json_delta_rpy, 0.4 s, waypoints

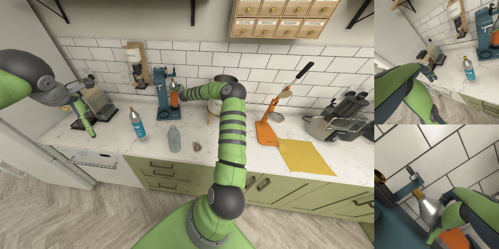R 866 -515 1120, 87 26 -43, 31 -95 6, 64, tips 14 2 146, 22 80 144, 5 83 144. L 520 37 1318, 0 0 -100, -100 0 0, 118, tips 15 27 141, 23 -110 144, 6 -110 144. Camera 40 -52 1639, 57 -43 -70, -60 -80 0

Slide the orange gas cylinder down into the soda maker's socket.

{"right": {"position": {"x": -0.2, "y": -1.0, "z": -3.4}, "rotation": {"roll": -0.2, "pitch": 0.2, "yaw": -0.1}, "grip": 0.41, "thumb": {"thumb_x": 2.1, "thumb_y": 23.0, "thumb_z": 2.0}, "index": {"index_x": -1.0, "index_y": -21.0, "index_z": -4.0}, "middle": {"middle_x": 0.3, "middle_y": -13.2, "middle_z": -2.6}}, "left": {"position": {"x": -0.2, "y": 0.3, "z": 0.1}, "rotation": {"roll": -0.1, "pitch": -0.1, "yaw": 0.0}}}
